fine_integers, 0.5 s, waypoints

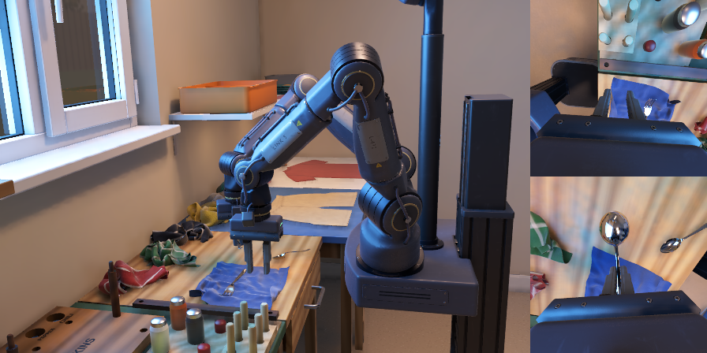R 485 10 836, 0 0 -100, -93 -37 0, 7. L 348 290 882, 0 0 -100, 100 0 0, 28. Base. Camera 41 1355 1353, 25 -94 -23, -97 -25 -4
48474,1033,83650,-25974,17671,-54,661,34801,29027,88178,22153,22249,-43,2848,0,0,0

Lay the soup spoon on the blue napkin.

47386,10542,82909,-23174,21138,-34,427,34797,29060,88167,22151,22247,-47,2848,3,-5,-2
